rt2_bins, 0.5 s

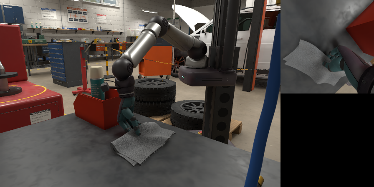R 423 535 26, -59 45 -67, 54 -40 -74, 0, tips 20 42 124, 22 57 127, 4 53 126, -12 48 122, -28 49 109. Camera 430 1182 346, -3 -97 -26, -100 3 0

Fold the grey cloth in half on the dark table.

0 129 127 122 114 110 129 255 127 124 131 128 131 129 128 129 128 128 128 128 128 128 128
